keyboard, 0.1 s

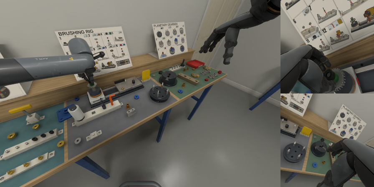R 291 132 376, 0 100 0, -17 0 99, 96, tips 17 -13 122, 29 106 123, 6 107 125, -18 107 121. L -307 318 482, 1 100 0, 75 -1 -66, 36, tips 17 -21 124, 26 -73 125, 6 -73 124, -13 -40 67. Base. Head 0 42. Camera 1341, 0 67 74, 100 0 0

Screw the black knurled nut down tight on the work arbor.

L> s1 q12
